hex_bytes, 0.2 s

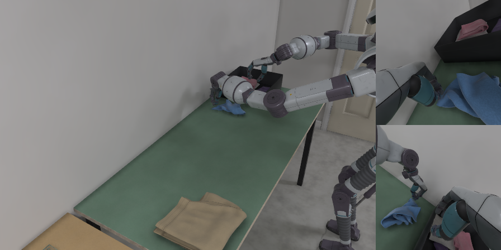R 416 878 2006, -22 97 10, -88 -24 41, 35, tips 22 30 153, 30 86 155, 5 86 155. L 166 1037 1976, -1 100 2, 21 3 -98, 0, tips 20 -57 151, 31 -64 155, 5 -56 152. Base. Camera 1905, -1 52 85, 100 2 0

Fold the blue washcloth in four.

800800800800800800B4E8008008008008008008008008008068037A6800800800FFF800800800800800800800800800800800800
